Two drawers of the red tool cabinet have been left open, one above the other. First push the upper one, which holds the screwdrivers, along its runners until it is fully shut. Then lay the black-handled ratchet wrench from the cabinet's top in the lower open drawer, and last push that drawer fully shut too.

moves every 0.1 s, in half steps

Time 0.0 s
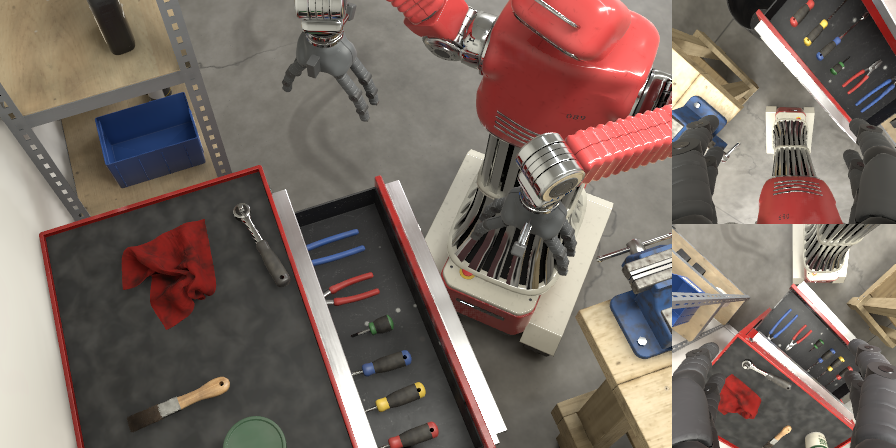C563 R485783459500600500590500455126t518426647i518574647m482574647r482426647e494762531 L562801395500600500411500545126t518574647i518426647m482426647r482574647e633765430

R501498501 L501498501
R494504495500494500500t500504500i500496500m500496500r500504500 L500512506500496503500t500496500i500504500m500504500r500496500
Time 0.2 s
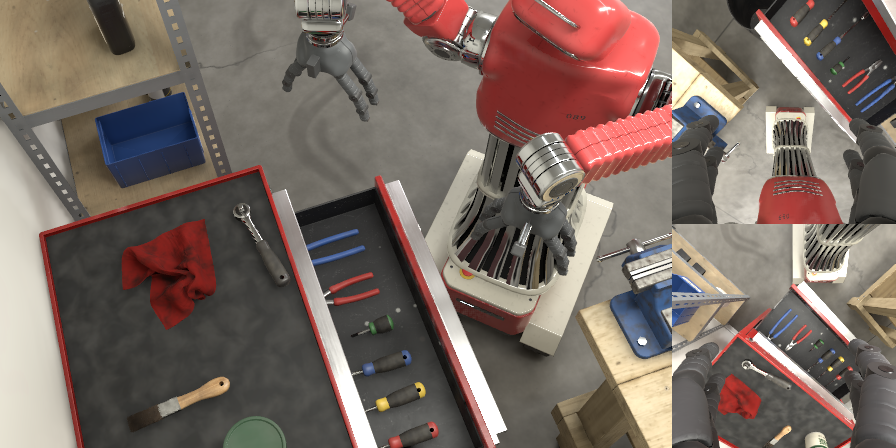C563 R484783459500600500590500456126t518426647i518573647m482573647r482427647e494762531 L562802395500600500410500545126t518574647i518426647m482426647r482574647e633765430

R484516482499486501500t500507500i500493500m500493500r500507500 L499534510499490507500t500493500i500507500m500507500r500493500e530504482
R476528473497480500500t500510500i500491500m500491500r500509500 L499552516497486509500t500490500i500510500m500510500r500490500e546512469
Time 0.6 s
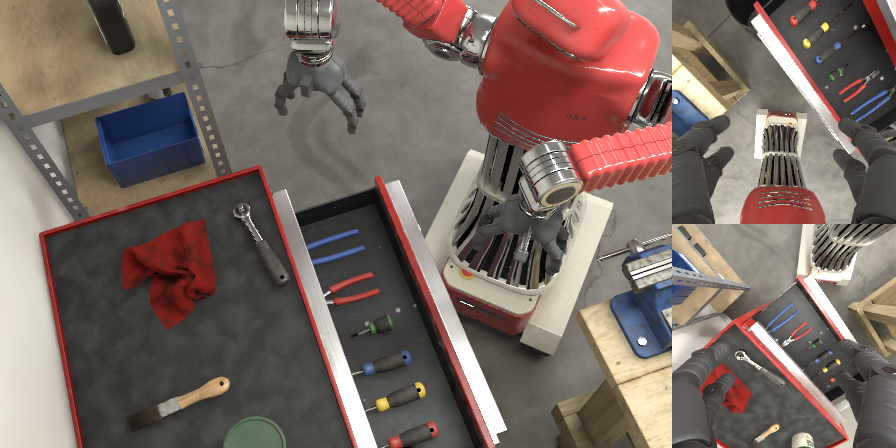C563 R479789453499600498595500469106t518439647i518561647m482561647r482439647e491765528 L562813398494600499407495535106t518561647i518439647m482439647r482561647e641767425

R472532471497478503500t500506500i500490500m500490500r500510500 L498564520499482513500t500494500i500510500m500510500r500490500e541522467
R472530468496476502500t500505500i500489500m500489500r500511500 L498564520498482511500t500495500i500511500m500511500r500489500e537518475
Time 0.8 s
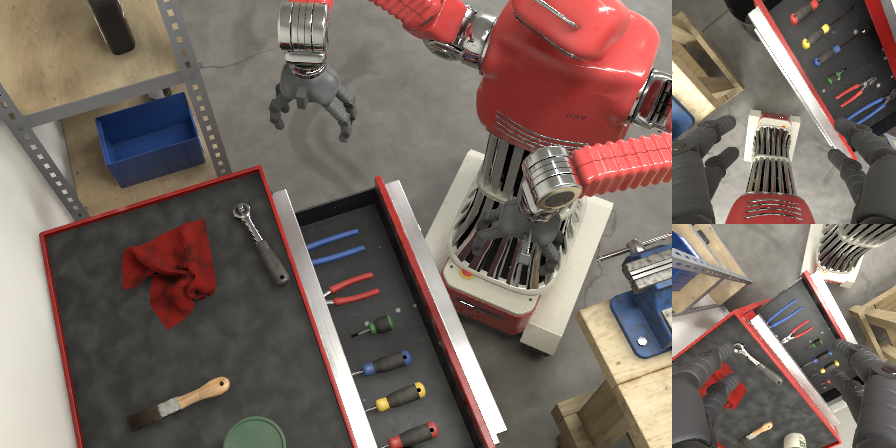C563 R476793450499600498597501477096t518443647i518555647m482555647r482445647e489766526 L561820400489599497405491529096t518557647i518445647m482445647r482555647e646769422

R472532468497476500500t500506500i500489500m500489500r500511500 L498564520498482511500t500494500i500511500m500511500r500489500e531510485
R471530470497478500500t500507500i500489500m500489500r500511500 L497564521498484511500t500493500i500511500m500511500r500489500e525504493
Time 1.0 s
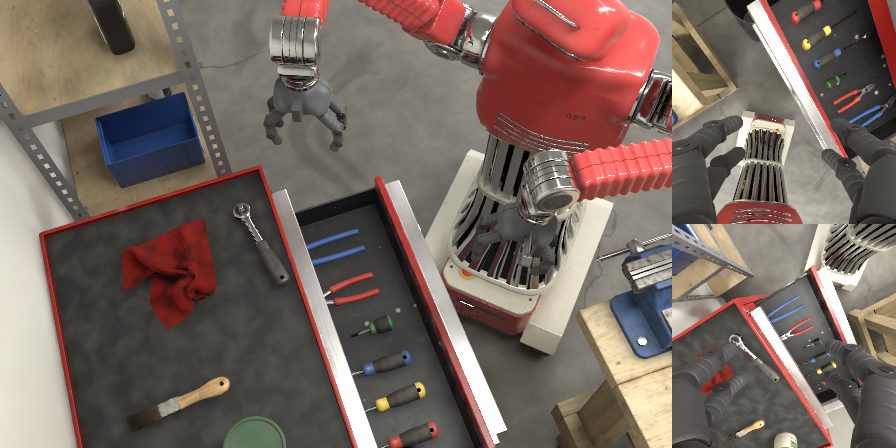C563 R473796446499600497599500485085t518447647i518548647m482548647r482452647e488768524 L560827402486599496403487523086t518554647i518452647m482452647r482548647e649770420

R472532471496478502500t500508500i500489500m500489500r500511500 L498564520498484511500t500492500i500511500m500511500r500489500e524508489
R472530468497478503500t500508500i500489500m500489500r500511500 L499564518500482511500t500492500i500510500m500510500r500489500e520520478
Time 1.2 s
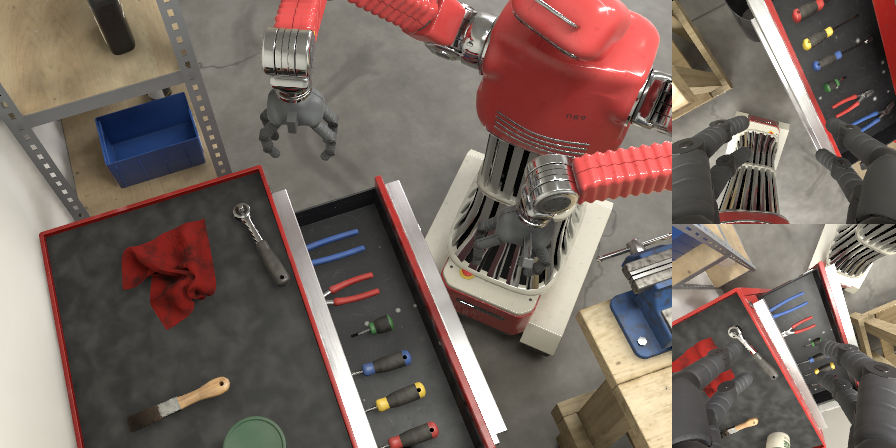C563 R470800443499600495600501493073t518452647i518541647m482541647r482459647e486770521 L560834404482598494403484517074t518548647i518459647m482458647r482541647e651771420

R472532468497476503500t500508500i500490500m500490500r500510500 L499564518499482513500t500492500i500505500m500505500r500495500e519520479
R472532468496476502500t500508500i500495500m500495500r500505500 L499566518498482511500t500492500i500504500m500504500r500496500
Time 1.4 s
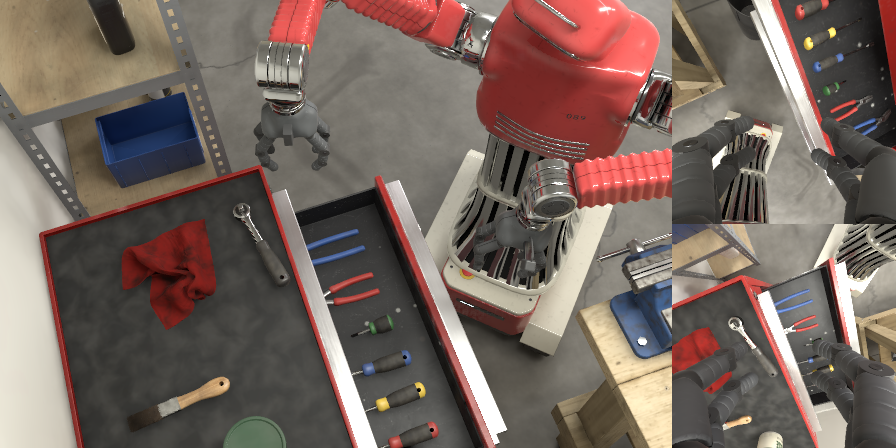C563 R467803439499600495600501502062t518457647i518536647m482536647r482464647e485772519 L560841405478597492403479511065t518543647i518462647m482462647r482538647e653773417

R471532470496476502500t500508500i500496500m500496500r500504500 L498564520498482511500t500492500
R471530470496478502500t500504500 L497564521499482510500t500497499i500510498m500510498r500490498e502510489
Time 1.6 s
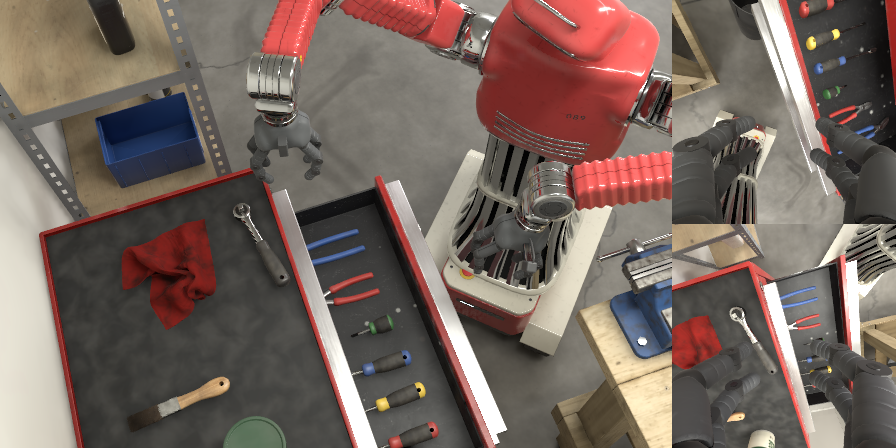C563 R464807436499600493599502511056t518462647i518534647m482534647r482466647e483774516 L559848408475596490403476505059t518538647i518464647m482464647r482536647e654773417

R472532468497478503500t500505500 L498564520500484511500t500485497i500526493m500526493r500474493e501520482
R472532468497476503500t500504499i500495499m500495499r500505499 L498566520499482513500t500499500i500501500m500501500r500499500e497516486
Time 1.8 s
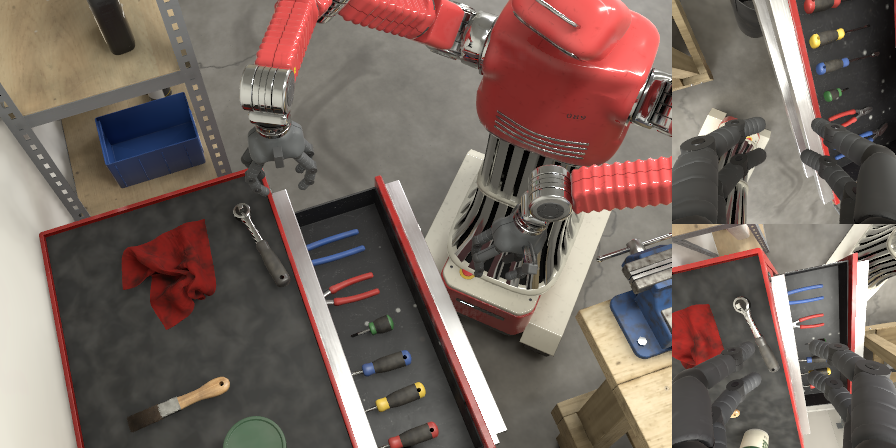C563 R461811432499600492598503519053t518464647i518533647m482533647r482467647e482776513 L559855409472595488404472499037t518531645i518478643m482478643r482521643e654775415

R472532468497476500500t500512498i500484496m500484496r500516496 L498564520498482511500t500501501i500490502m500490502r500510502e489504498
R471530470496478502500t500502500i500501500m500501500r500499500 L498564520498482511500t500505501e483506495
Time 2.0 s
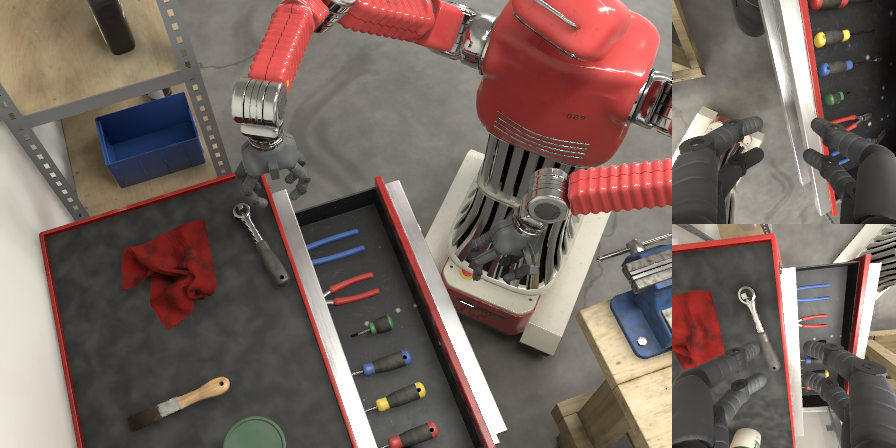C563 R458814429500600491596502527038t518471646i518524645m482524645r482476645e481779510 L558862411469594485406468493051t518535647i518468646m482468646r482532646e653776415

R472532471496478502500 L496564519498482511500e481516488
R473534470497478503500 L496566519499482510500e474518487
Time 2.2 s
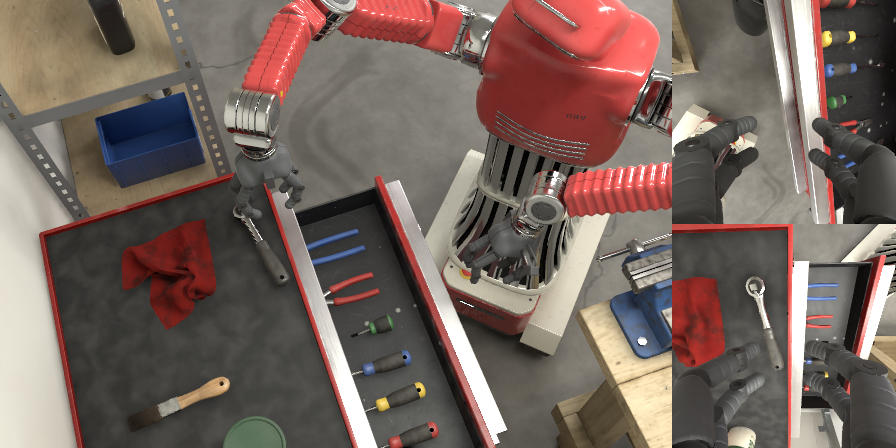C563 R455818426500600490594503535047t518468647i518531647m482531647r482469647e481781507 L558870413466592483408464487055t518536647i518464647m482464647r482535647e651777413

R475536471497480503500 L496566519499484510500e474526481
R478536474496482502500 L495562517499486510500e471532478
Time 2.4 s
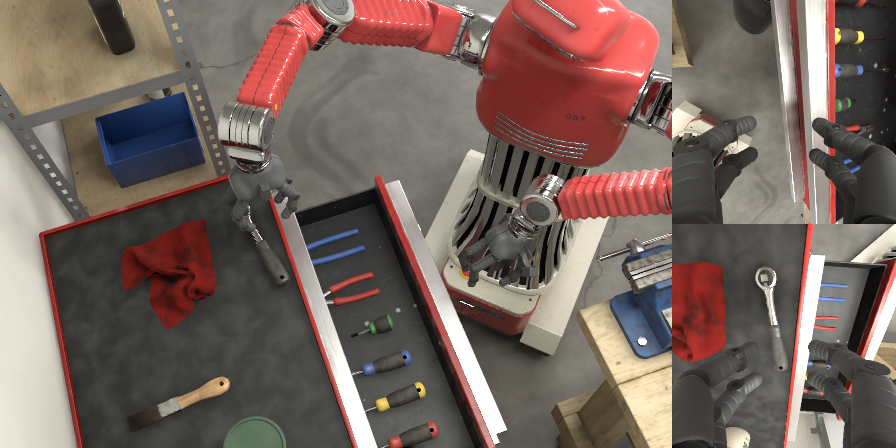C563 R452822422500599489591505541049t518467647i518533647m482533647r482467647e480784504 L557877415464591480410461482056t518536646i518464647m482464647r482536647e648779412

R481540477497484500500 L496566516499486510500
R485546481499488501500 L492564509499488507500
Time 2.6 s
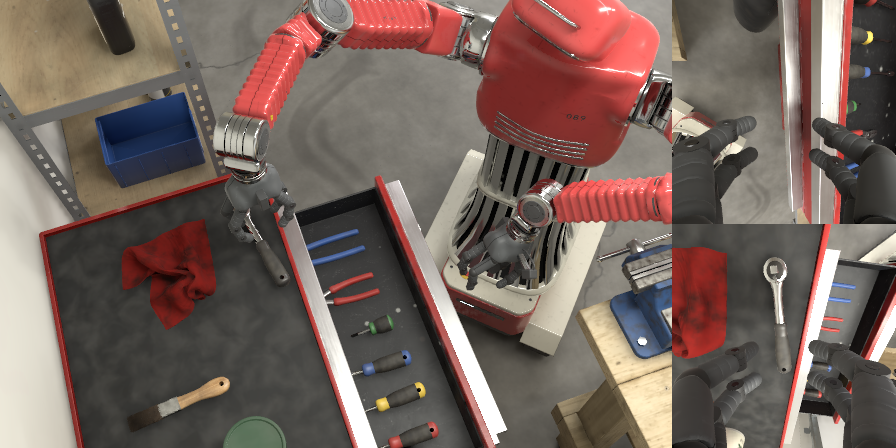C563 R451827420501599489589505546049t518467647i518533647m482533647r482467647e479786501 L557884416462590478412458478056t518536646i518464647m482464647r482536647e645783410

R492550488 L489566506499492504500
R498550493 L489560500
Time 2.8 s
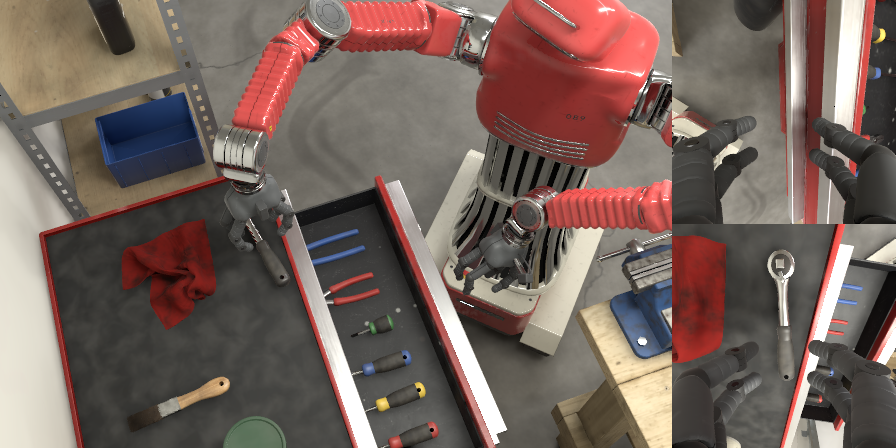C563 R450832418500599489588505548049t518467647i518533647m482533647r482467647e478788501 L555891416462590477413457476056t518536646i518464647m482464647r482536647e640787407

R500544494 L489552498e468538484
R500532497500498500500 L491536497e477526490
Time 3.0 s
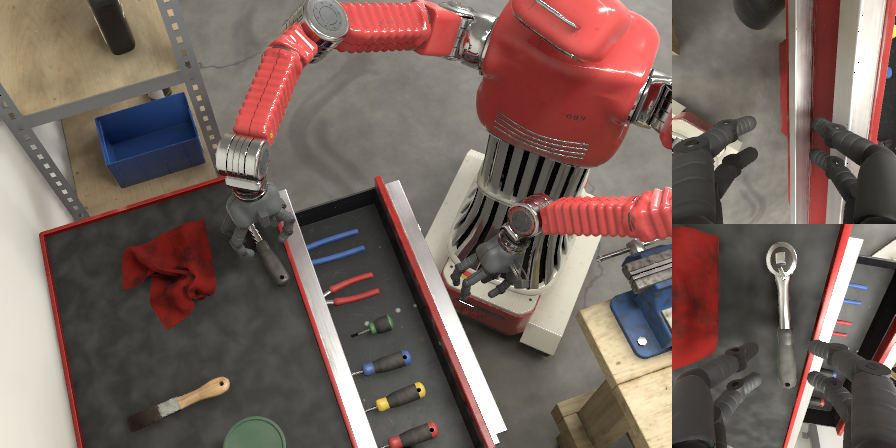C563 R450837418500599489588505548049t518467647i518533647m482533647r482467647e477790501 L554896416462590477413457476056t518536646i518464647m482464647r482536647e637792405

L496514502e491510495
Le499502499
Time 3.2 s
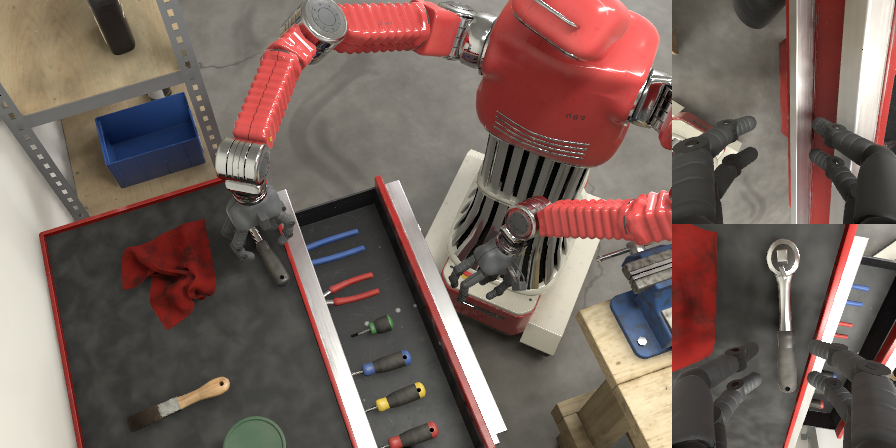C563 R450838418500599489587505549049t518467647i518533647m482533647r482467647e477790501 L554897416462590477413457476056t518536646i518464647m482464647r482536647e636793405

hold
hold
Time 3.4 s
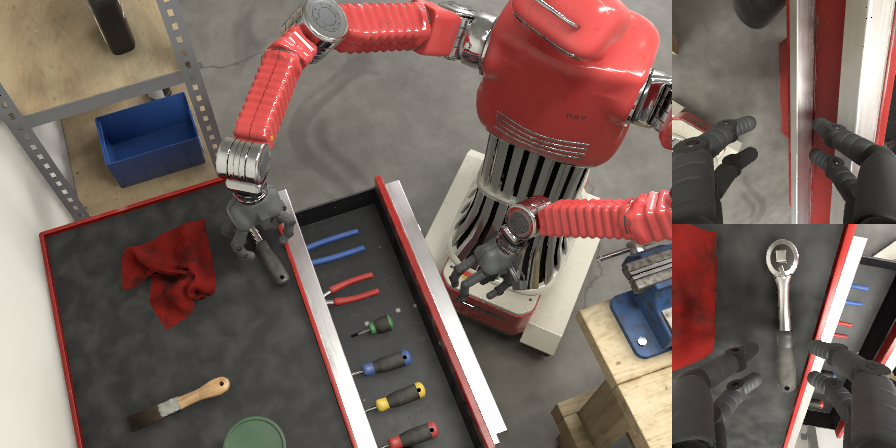C563 R450838418500599489587505548049t518467647i518533647m482533647r482467647e477790501 L554897416462590477413457476056t518536646i518464647m482464647r482536647e636793405

hold
hold
R503492503 L501494501
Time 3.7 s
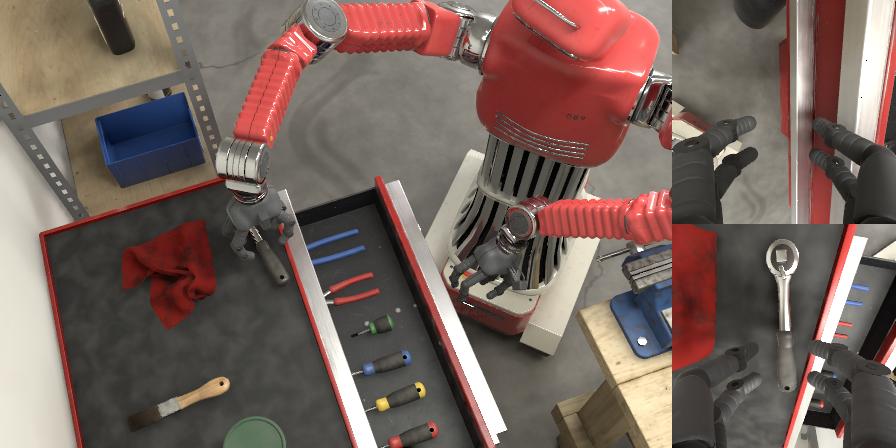C563 R450838418500599489587505548049t518467647i518533647m482533647r482467647e477790501 L554897416462590477413457476056t518536646i518464647m482464647r482536647e636793405

hold
hold
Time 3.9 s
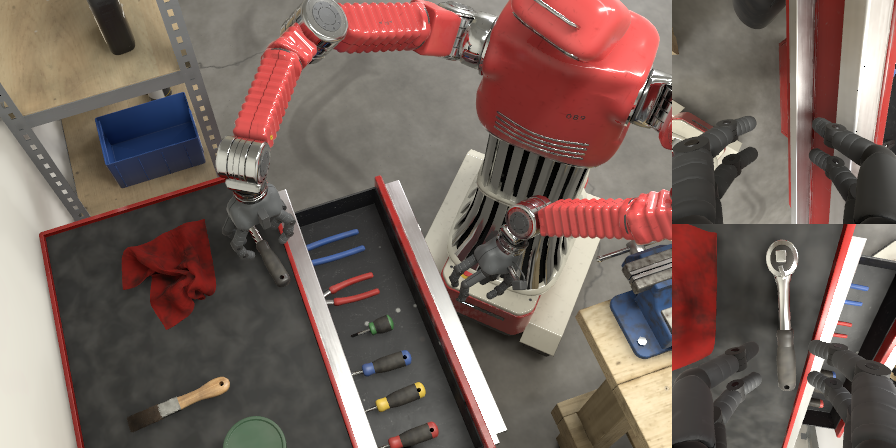C563 R450837418500599489587505548049t518467647i518533647m482533647r482467647e477790501 L554897416462590477413457476056t518536646i518464647m482464647r482536647e636793405

L500496500
hold
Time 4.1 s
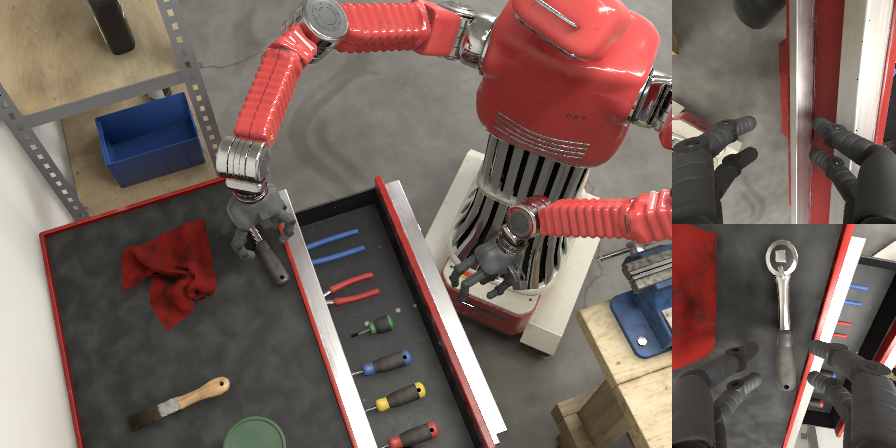C563 R450837418500599489587505548049t518467647i518533647m482533647r482467647e477790501 L554897416462590477413457476056t518536646i518464647m482464647r482536647e636793405

R500500503t500502500i500498500m500498500r500502500 L497496500
R503518503499496499500t500505500i500495500m500495500r500505500 L486498498
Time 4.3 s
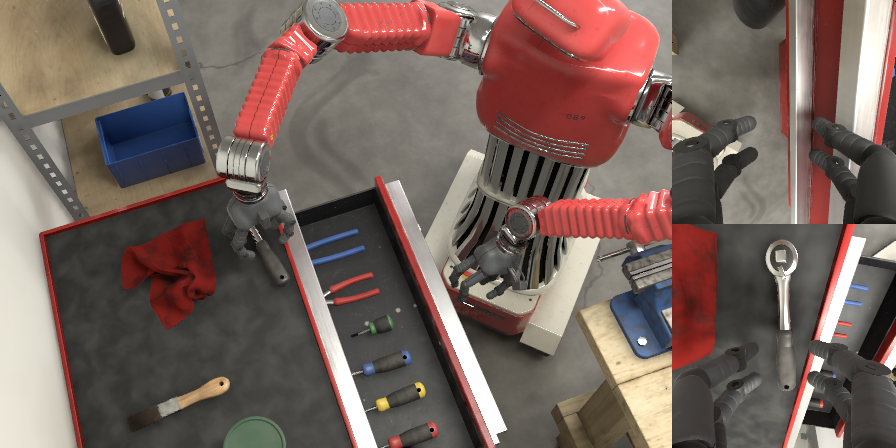C563 R450838418500599489587505548049t518468647i518533647m482533647r482467647e477790501 L553897415462590477413457476056t518536646i518464647m482464647r482536647e636793405

R503536503499494499500t500505500i500495500m500495500r500505500 L471500493500498503500
R501548501t500505500i500495500m500495500r500505500 L456500489
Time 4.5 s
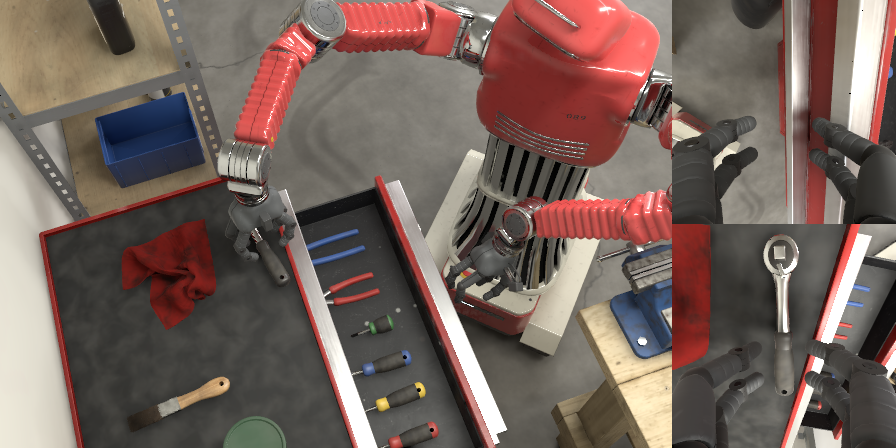C563 R450842418501599488586505550041t518471647i518529647m482529647r482471647e475791502 L551897415461589477414456475056t518536646i518464647m482464647r482536647e634793405

R500544497t500505500i500495500m500495500r500505500e485520505 L444498484e461510510
R500536497t500505500i500495500m500495500r500505500 L420496475e440512515
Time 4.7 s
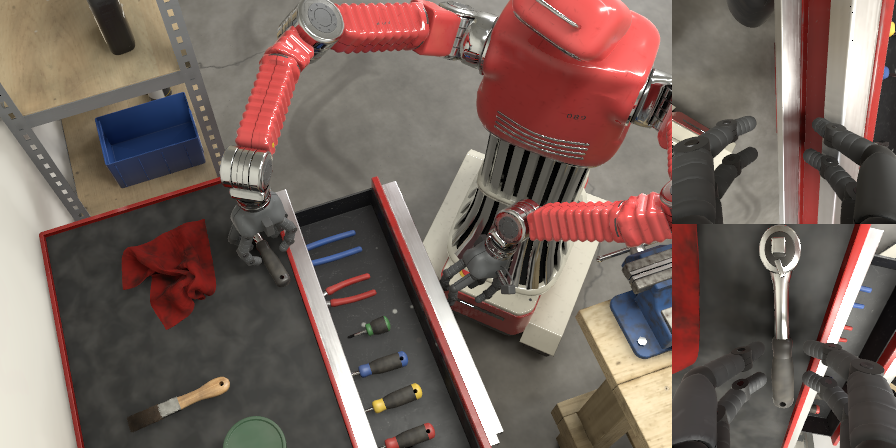C563 R451846417501599488586505551036t518474647i518526647m482526647r482474647e474793503 L546897413461589477414455475056t518536646i518464647m482464647r482529646e631794406

R497526500t500505500i500495500m500495500r500505500 L401498468r500509501e430520517
R499510499t500505500i500495500m500495500r500505500 L393498466r500512501
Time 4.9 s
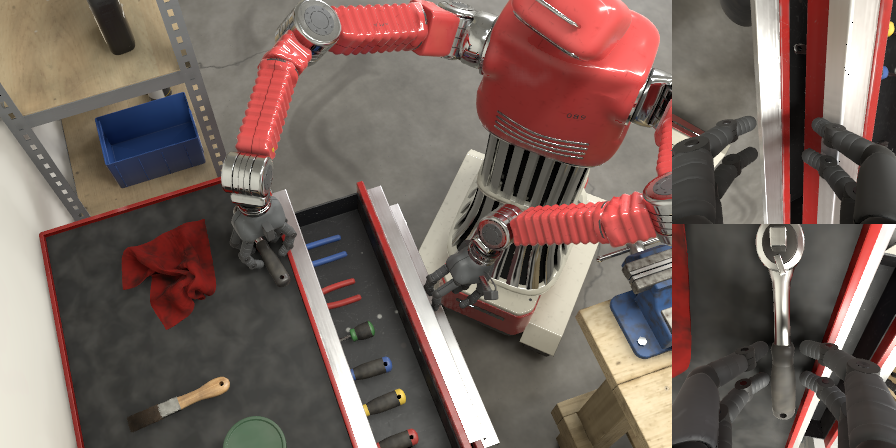C563 R450849417501599488586505551030t518478647i518524647m482523647r482477647e473794503 L536897410461589477414455475055t518535646i518464647m482464647r482528646e624796407

Rt500505500i500495500m500495500r500505500 L393498466r500513501
Rt500505500i500495500m500495500r500502500 L391496464r500513501
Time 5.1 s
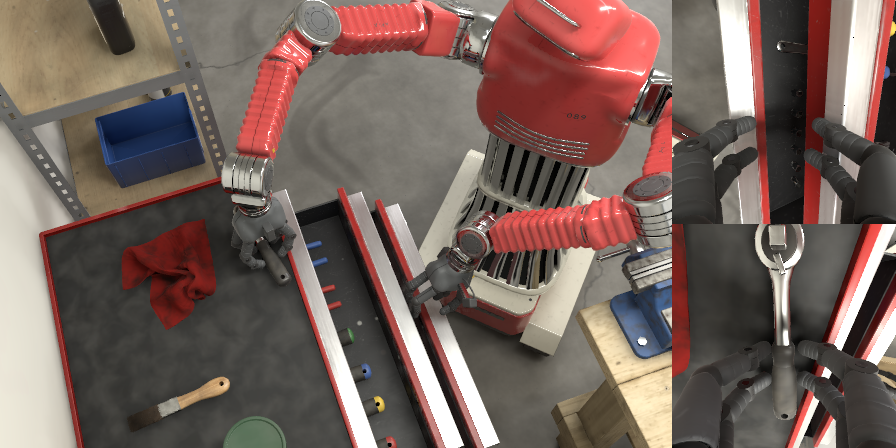C563 R451849417501599488586505551024t518481647i518521646m482521647r482479647e473795503 L526897406461589477414456475055t518536646i518464647m482464647r482530646e617800408

Rt500505500i500495500m500499500r500500499 L391496464r500514501
R499502501t500500499 L395496466r500513500
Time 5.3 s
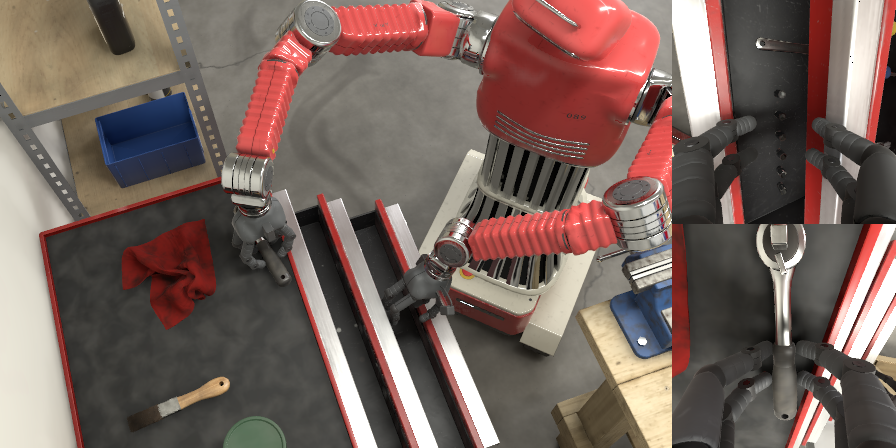C563 R450849417501599488586505551020t518483647i518519646m482521647r482479647e473795502 L515897403461589477414456475055t518536646i518464647m482464647r482532647e610806410

Rt500500499i500495500 L404494468r500513500
Rt500515494i500482493m500479492r500520493 L425494474r500512500
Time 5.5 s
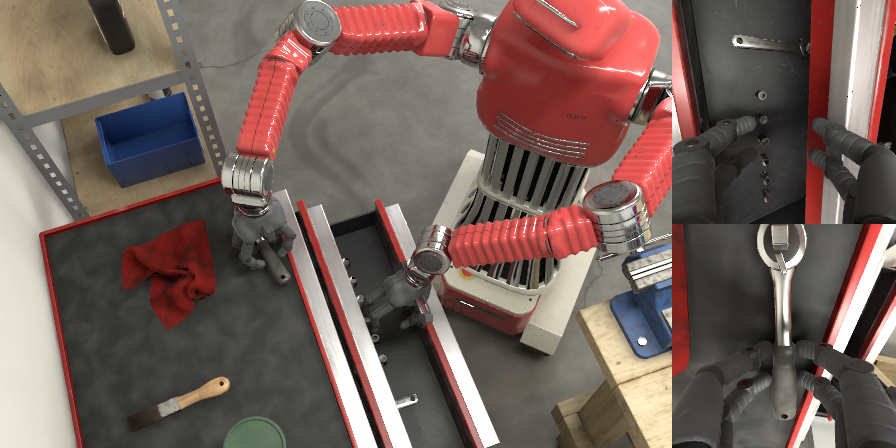C563 R451849417501599488586505551020t518482647i518518646m482521647r482478646e473795503 L505897399461589477414456475055t518536646i518464647m482464647r482536647e604812412

Rt500528486i500466481m500462479r500537481 L446494482
Rt500537478i500455469m500452467r500548469 L461496489
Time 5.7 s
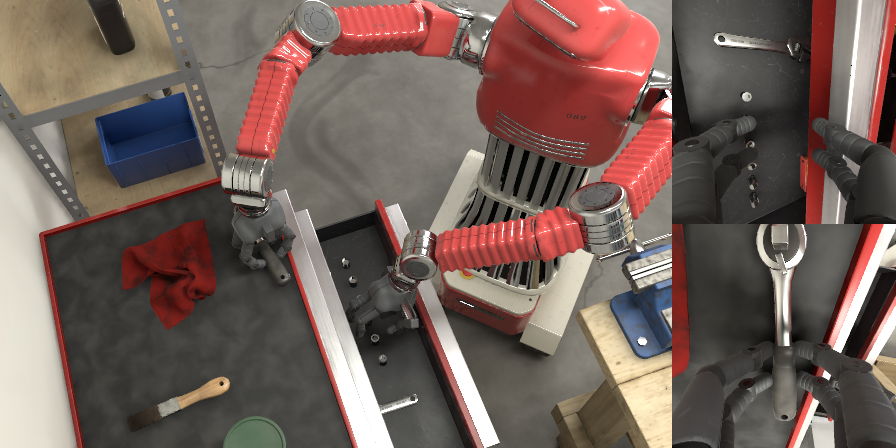C563 R450850417501599488586505551016t518484646i518517646m482519646r482481646e473795503 L499897397461589477414456475055t518536646i518464647m482464647r482539647e599816414

L471496493
R500494500t500534479 L474496492500500500500r500505499
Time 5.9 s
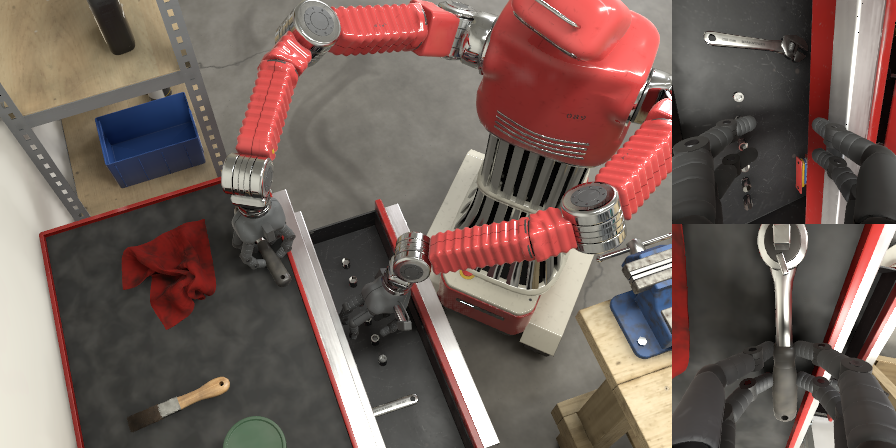C563 R450850417501599488586505551015t518485646i518517645m482519646r482482645e473795503 L496897396461589477414456475055t518536646i518464647m482464647r482539647e597818415

R501488501r500545470 L474496492
R503474503 L476498494r500505499
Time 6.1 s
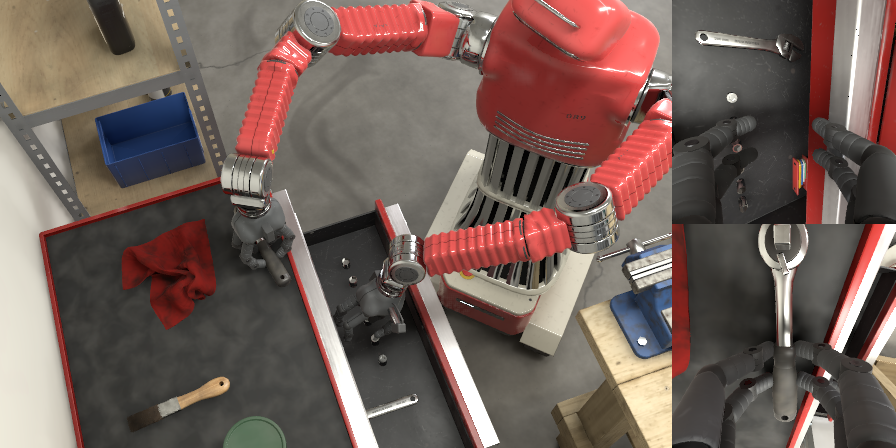C563 R450849417501599488586505551015t518485646i518517645m482519646r482482645e473794502 L493897395461589477414456475056t518536646i518464647m482464647r482542646e595821417

R507458504 L481498496r500498500
R512450505 L489496498r500495500
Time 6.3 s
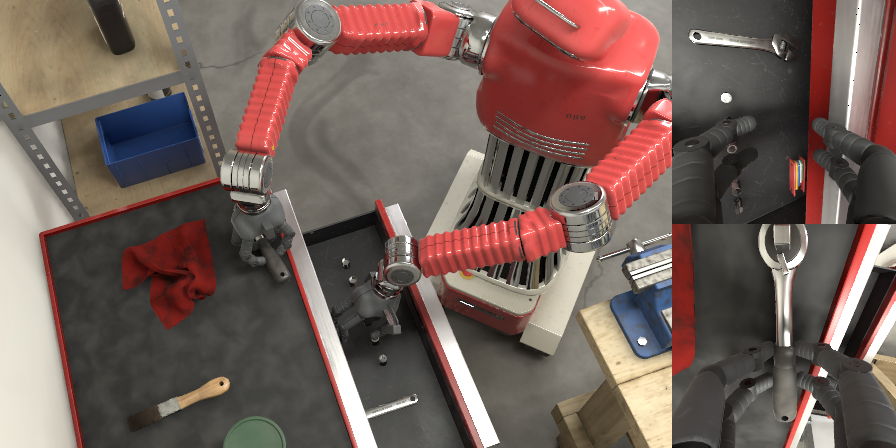C563 R451846417501599488586505551015t518485646i518517645m482519646r482482645e474793503 L492897394461589477414456475056t518536646i518464647m482464647r482539646e593822418

R514456505 Lr500498501
R509474505 Lr500501501
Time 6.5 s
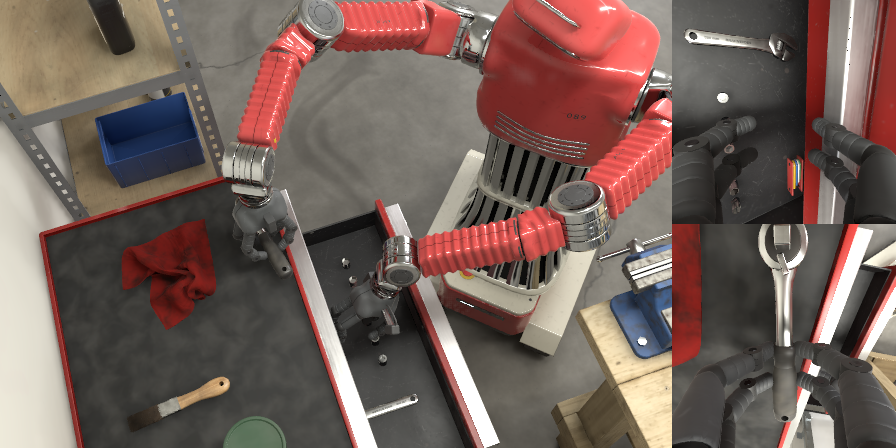C563 R452841418501599488586505551015t518485646i518517645m482519646r482482645e475791503 L491896394460589477414455475056t518536646i518464647m482464647r482534646e593822418

R503486503501498501500
hold
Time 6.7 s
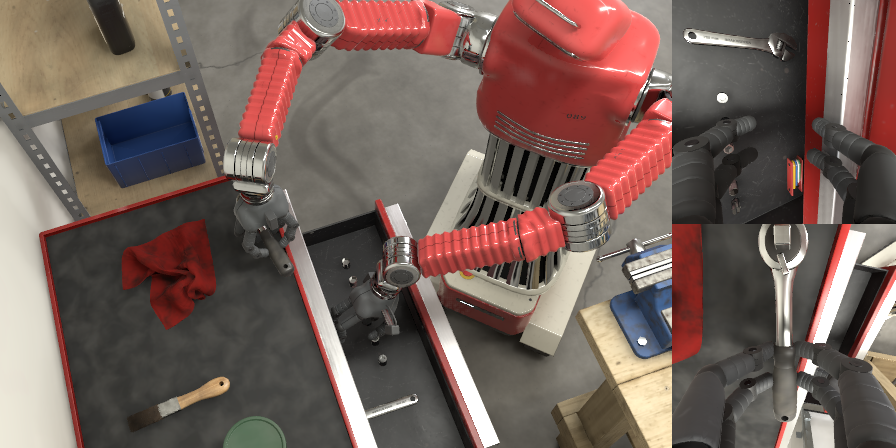C563 R453840418501599488586505551015t518485646i518517645m482519646r482482645e475790503 L491896394460589477414455475056t518536646i518464647m482464647r482533647e593823418

Lr500504500
Lr500506500
hold
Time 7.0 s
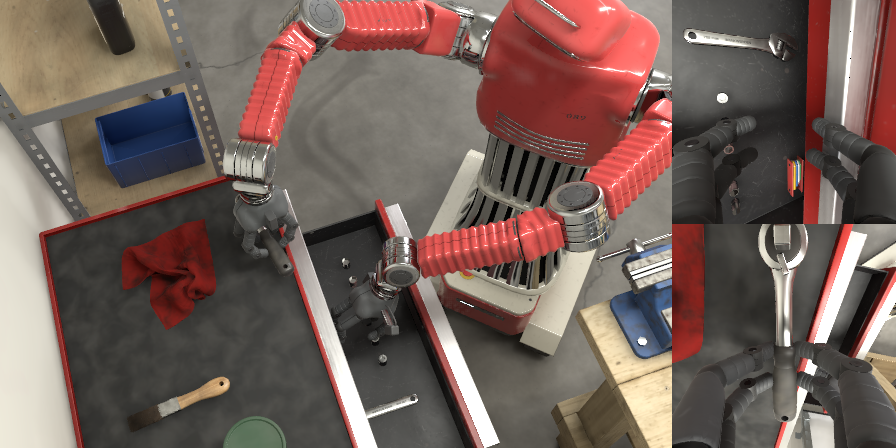C563 R453840418501599488586505551015t518485646i518517645m482519646r482482645e475790503 L491897394461589477414456475056t518536646i518464647m482464647r482532646e593823418

R517496505499502501500 L510494504r500507501
R543494513499504504500 L531484507r500507501
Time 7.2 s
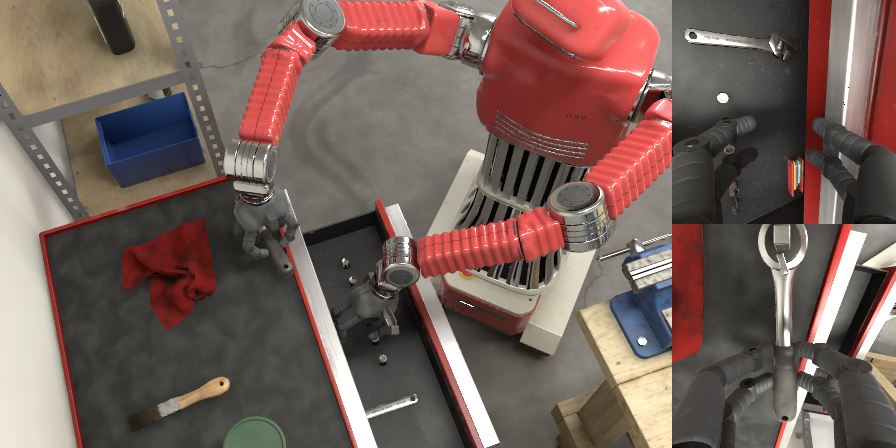C563 R454840418501599488586506551015t518485646i518517645m482519646r482482645e475790504 L491897394461589477414456475056t518536646i518464647m482464647r482535647e593822418

R573490521497508506500 L557470512
R597486528497510506500e502472548 L576456516r500499499e562426468
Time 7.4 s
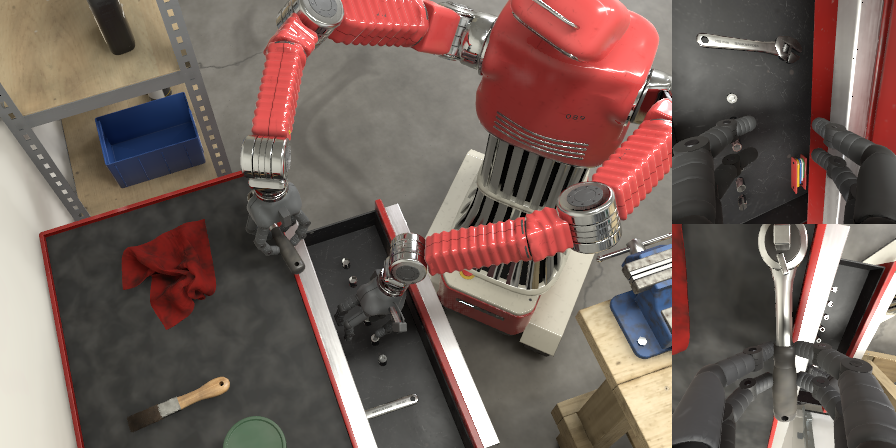C563 R460840420498599487587508549015t518485646i518517645m482519646r482482645e475787509 L496894395461589477414456475056t518536646i518464647m482464647r482539647e598817415

R607494531499512507500e506472546 L580444511503500497500r500497499
R607508531497512509500 L575432501506500497500
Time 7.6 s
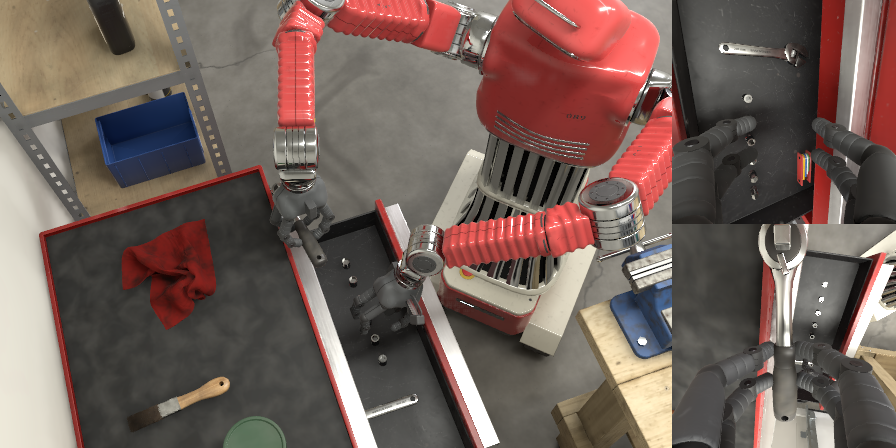C563 R471839423495599486589511545015t518485646i518517645m482519646r482482645e476784514 L505889396461589477414456475056t518536646i518464647m482464647r482537647e605808412

R599534526497512509500 L566422493507500495500
R581564521497512509500e492508509 L558414488507500495500
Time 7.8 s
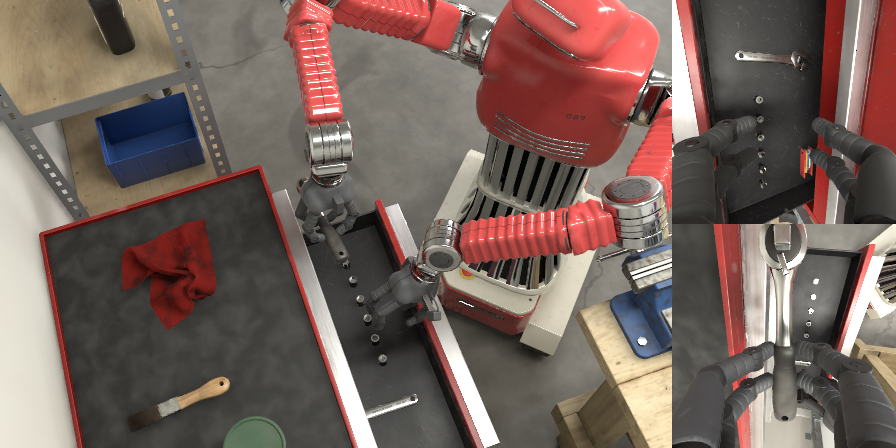C563 R482843426491598484590515541015t518485646i518517645m482519646r482482645e477781517 L512881396462590479413458474056t518536646i518464647m482464647r482536646e613803409

R554588515497510506500e481528494 L549412485510500495500
R531602507499508504500e485528484 L546412483510500495500
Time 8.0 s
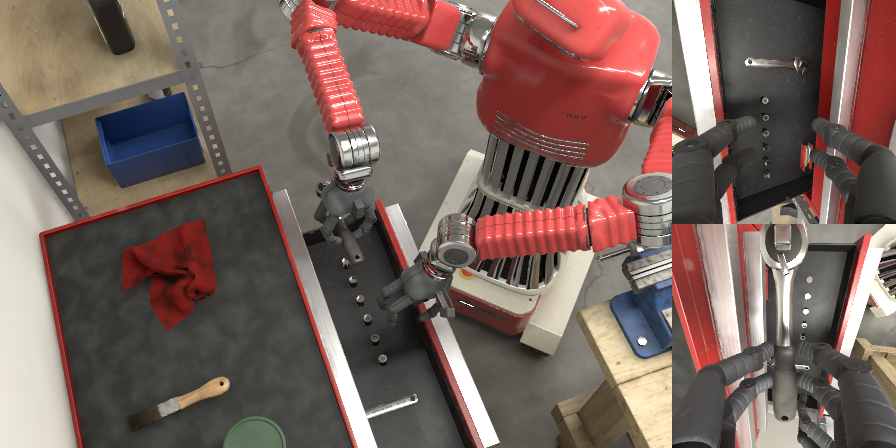C563 R488852428488598484591518537015t518485646i518517645m482519646r482482645e475784516 L517872394463591482413460473056t518536646i518464647m482464647r482536646e619799408

R517606502499508504500e484534477 L546410483510500495500
R510610501499506504500e476548473 L548408484508500494500
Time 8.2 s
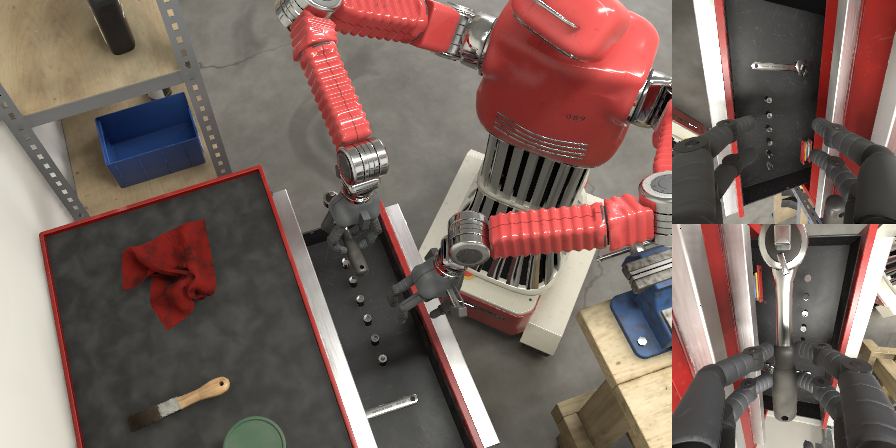C563 R490864428486598484592519534015t518485646i518517645m482519646r482482645e474787514 L522863392465592485412462471056t518536646i518464647m482464647r482536646e624796407

R500608500499506504500e479548470 L541422486507500495500
R497610500499506504500i500455468 L532438489506500497500
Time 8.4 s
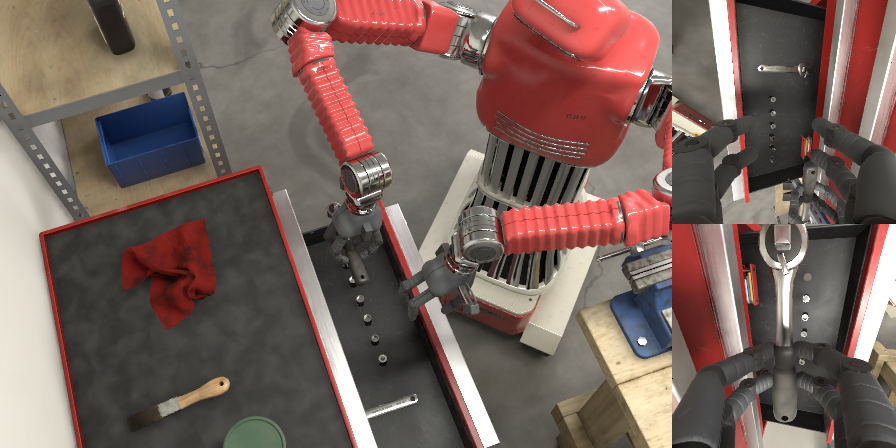C563 R490876427484597483592521532015t518485646i518517645m482519646r482482645e471793510 L526855391466593487411464471056t518536646i518464647m482464647r482536646e628793407

R497610497499504504500 L524458492
R491606497499504504500 L510480498501500499500
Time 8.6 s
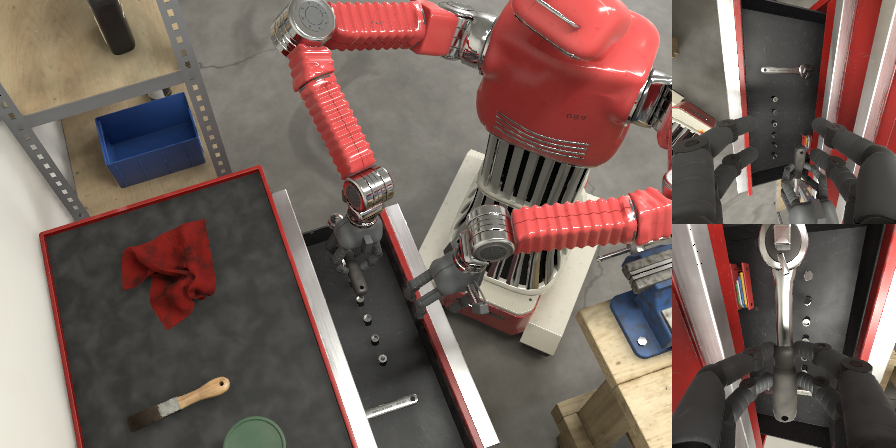C563 R490888427482597483593522530015t518485646i518517645m482519646r482482645e471796506 L529850390467594489411465470056t518536646i518464647m482464647r482536646e630791407

R481604496e494550459
R476598491500502503500
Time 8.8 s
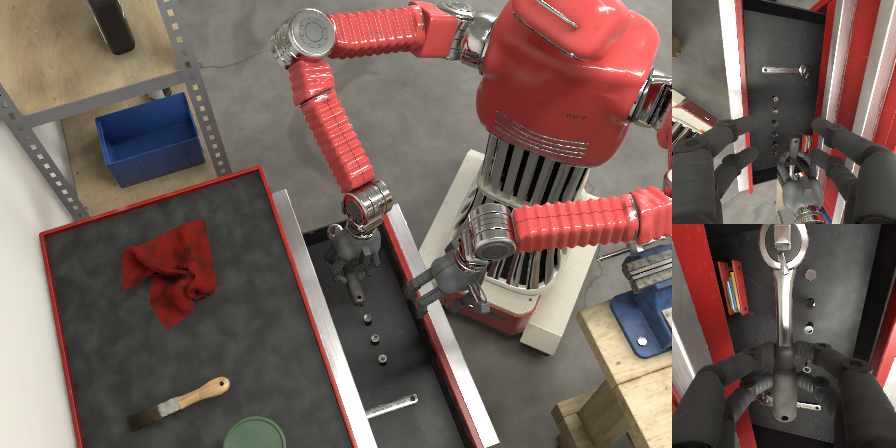C563 R488899426481597483593523529015t518485646i518517645m482519646r482482645e470801502 L529849390467594489411465470056t518536646i518464647m482464647r482536646e630791407

R468594490
R463592490
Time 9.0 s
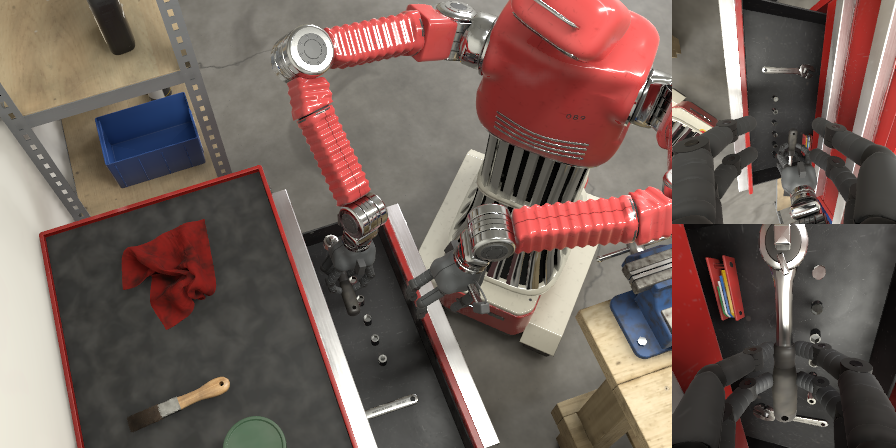C563 R485910425480597483593524529015t518485646i518517645m482519646r482482645e470807498 L529850390467594489411465470056t518536646i518464647m482464647r482536646e630791407

R460586490
R463578490
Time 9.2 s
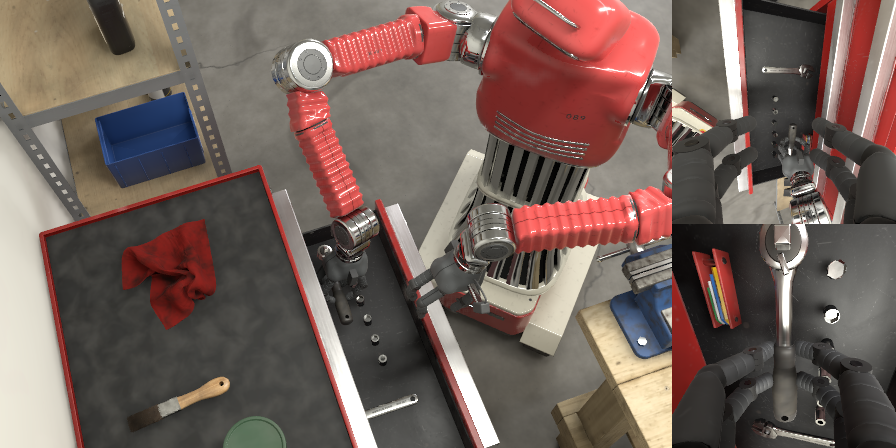C563 R480920424480597483593524529015t518485646i518517645m482519646r482482645e470812495 L529850390467594489411465470056t518536646i518464647m482464647r482536646e630791407

R470564491
R479544494
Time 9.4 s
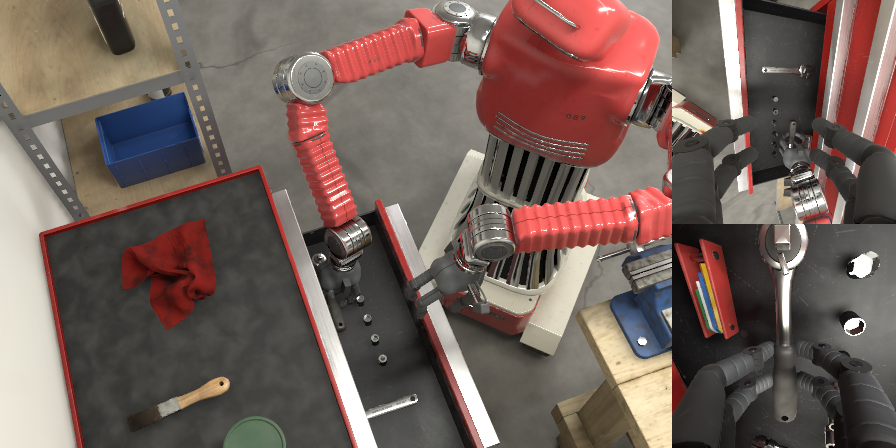C563 R477928423480597483593524529015t518485646i518517645m482519646r482482645e470817493 L529850390467594489411465470056t518536646i518464647m482464647r482536646e630791407

R487528496
R490522499
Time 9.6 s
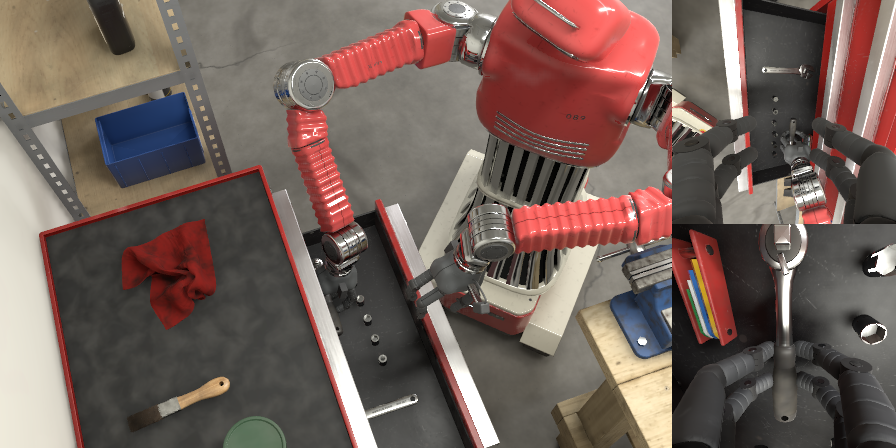C563 R475931422480597483593524529015t518485646i518517645m482519646r482482645e470820491 L529850390467594489411465470056t518536646i518464647m482464647r482536646e630791407

R493516499
R497506500
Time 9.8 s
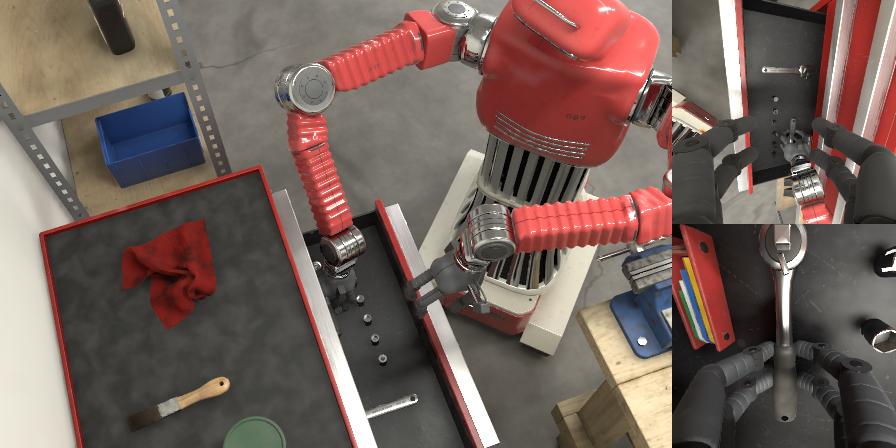C563 R474934422480597483593524529015t518485646i518517645m482519646r482482645e470821491 L529850390467594489411465470056t518536646i518464647m482464647r482536646e630791407

hold
hold
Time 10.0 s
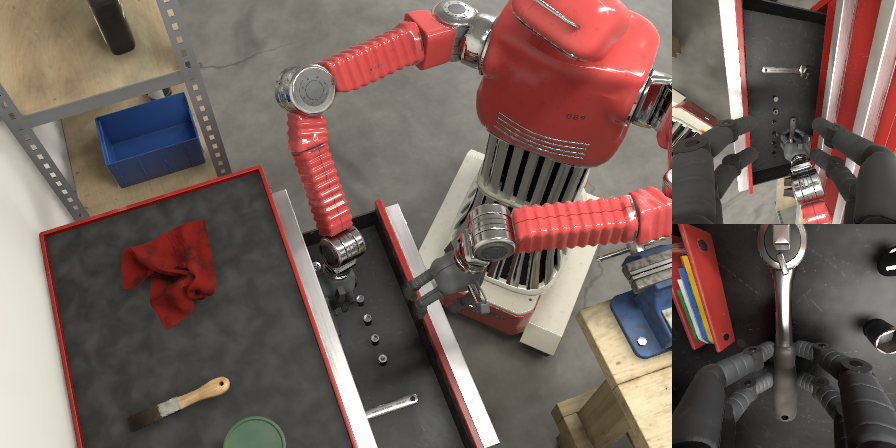C563 R474934422480597483593524529015t518485646i518516645m482519646r482482645e470821491 L529850390467594489411465470056t518536646i518464647m482464647r482536646e630791407

Rt500518492i500474488m500472488r500526489
R501494501t501500500i500499500m500499500r500501500
Rt500499500i500501500m500501500r500500501
